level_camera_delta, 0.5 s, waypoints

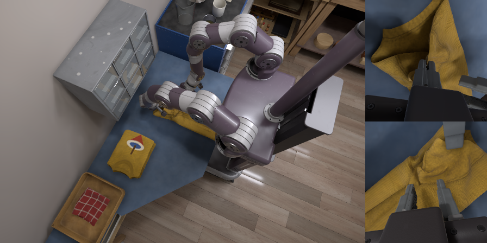R -17 1112 507, -43 81 -40, -62 5 78, 36. L -120 1124 502, 29 90 32, 80 -41 43, 3. Base. Camera 1957, 0 94 33, 100 0 0

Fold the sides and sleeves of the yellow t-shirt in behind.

R514506488501532486500 L502500500496518516501 B500500500
